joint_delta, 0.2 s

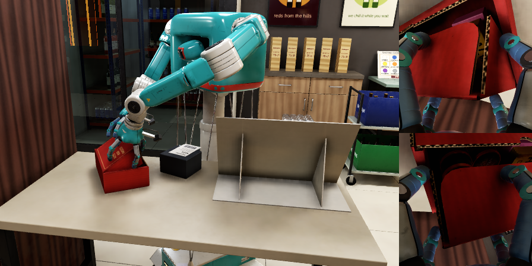R joints 34 4 -54 92 7 -79 25, 447 41 117, 52 22 -83, 60 59 54, 102, tips 0 -58 124, 58 0 123, 0 57 123, -57 0 123. L joints 65 50 -89 88 93 -41 -34, 484 181 109, 10 -40 -91, -16 90 -41, 101, tips 0 57 124, 58 0 123, 0 -58 123, -58 0 123. Torso joints 560. Base. Camera 837 1210 535, -51 -80 -31, -85 53 1

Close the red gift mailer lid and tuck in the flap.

R554471522411600454432510t500491498i500500500m500500500r500500500 L518493467531403508571505t500505499i496500501m500499500r500500500 B500500500
